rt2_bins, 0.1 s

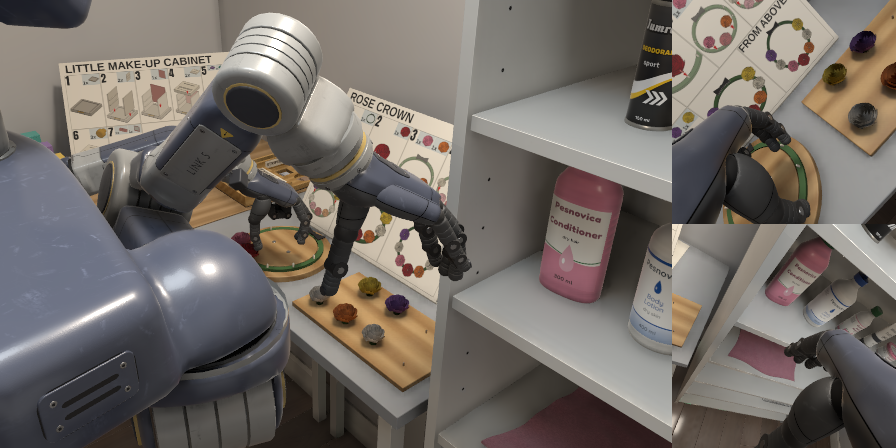R 300 -210 337, 0 0 -100, 91 -42 0, 96, tips 15 -12 123, 21 106 124, 4 106 125, -13 107 122, -28 104 102. L 564 227 92, 0 0 -100, -90 44 0, 62, tips 15 -8 124, 24 -85 125, 6 -85 125, -10 -41 65, -22 -40 59. Base. Camera -132 -530 678, 66 59 -48, 67 -75 0

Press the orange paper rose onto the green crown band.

0 128 128 128 128 128 128 0 128 128 128 128 128 128 128 128 128 128 128 128 128 128 128 125 106 128 128 128 134 92 128 128 128 128 128 128 128 128 128 128 128 128 128 128 128 128 128 128
